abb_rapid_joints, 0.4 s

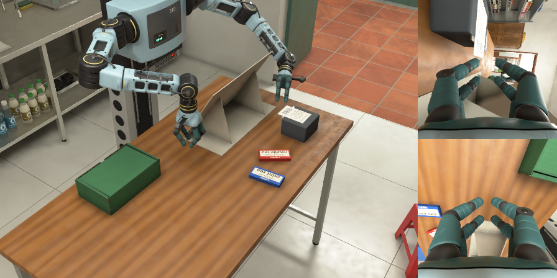R joints 95 62 -103 103 90 -80 -153, 472 -292 940, 0 0 -100, -97 -23 0, 12, tips 19 -14 131, 19 14 131, -19 14 131, -19 -14 131. L joints 42 59 -71 73 -6 50 -119, 541 229 887, 43 -88 -20, 10 -18 98, 24, tips 19 20 131, 19 -20 131, -19 -20 131, -19 20 131. Torso joints 717. Base. Camera 1348 -1321 1984, -48 63 -61, 79 61 0
T_ROB_R: MoveAbsJ [94.8,62.1,-103.4,102.8,90.4,-80.3,-153.2], vmax, fine, tool0;
T_ROB_R: g_MoveTo 12.2;
T_ROB_R: Set_thumb [18.7,-14.1,131.1];
T_ROB_R: Set_index [18.6,14.3,131.4];
T_ROB_R: Set_middle [-18.6,14.0,130.8];
T_ROB_R: Set_ring [-18.6,-14.0,131.2];
T_ROB_L: MoveAbsJ [41.6,59.5,-71.5,72.9,-6.2,49.7,-118.7], vmax, fine, tool0;
T_ROB_L: g_MoveTo 24.5;
T_ROB_L: Set_thumb [18.5,20.5,130.9];
T_ROB_L: Set_index [18.6,-20.2,131.0];
T_ROB_L: Set_middle [-18.6,-20.0,130.8];
T_ROB_L: Set_ring [-18.6,20.2,131.4];
Set_torso [716.8];
Set_base [0.0,0.0,0.0];

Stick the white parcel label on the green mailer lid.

T_ROB_R: g_MoveTo 12.1;
T_ROB_R: Set_thumb [18.7,-14.2,131.5];
T_ROB_R: Set_index [18.6,14.2,131.4];
T_ROB_R: Set_middle [-18.6,14.3,131.2];
T_ROB_R: Set_ring [-18.6,-14.2,131.3];
T_ROB_L: MoveAbsJ [40.5,52.1,-71.5,68.0,-7.3,47.3,-120.9], vmax, fine, tool0;
T_ROB_L: g_MoveTo 24.6;
T_ROB_L: Set_thumb [18.5,20.0,130.9];
T_ROB_L: Set_index [18.6,-20.8,131.2];
T_ROB_L: Set_middle [-18.6,-20.8,131.0];
T_ROB_L: Set_ring [-18.6,20.3,131.4];
Set_base [0.0,0.1,0.0];
